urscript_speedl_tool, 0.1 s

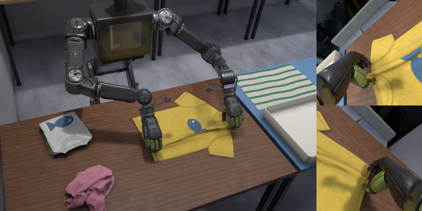R 48 1097 940, 1 100 1, 37 1 -93, 46, tips 15 16 125, 21 77 125, 4 77 125, -12 78 121, -28 80 110. L 395 1098 1087, 0 100 0, -37 0 93, 46, tips 14 -16 125, 21 -77 125, 4 -77 125, -12 -78 122, -28 -79 110. Base. Camera 1138, 4 68 74, 100 -6 0

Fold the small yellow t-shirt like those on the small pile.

speedl(in_tool([0.001, 0.000, 0.026, 0.00, 0.00, 0.00]), a=5) # right
rq_move(134) # right
set_thumb([0.000, 0.000, 0.000]) # right
set_index([0.000, 0.000, 0.000]) # right
set_middle([0.000, 0.000, 0.000]) # right
set_ring([0.000, 0.000, 0.000]) # right
set_little([0.000, 0.000, 0.000]) # right
speedl(in_tool([-0.002, 0.000, 0.023, 0.00, 0.00, 0.00]), a=5) # left
rq_move(132) # left
set_thumb([0.000, 0.000, 0.000]) # left
set_index([0.000, 0.000, 0.000]) # left
set_middle([0.000, 0.000, 0.000]) # left
set_ring([0.000, 0.000, 0.000]) # left
set_little([0.000, 0.000, 0.000]) # left
set_base([0.000, 0.000, 0.00])
